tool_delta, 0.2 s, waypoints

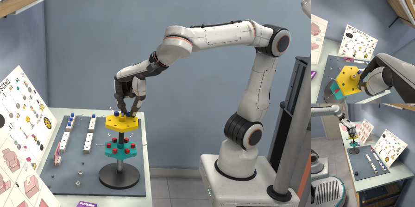R -49 468 1002, -3 100 2, -87 -3 50, 1, tips 19 50 177, 23 82 178, 9 64 89, -15 61 79, -32 59 73. Base. Camera 721, 4 40 92, 100 -9 0

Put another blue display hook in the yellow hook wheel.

R500500500500500500502t501498500i500501500m500500500r500500500l501500500 B500500500
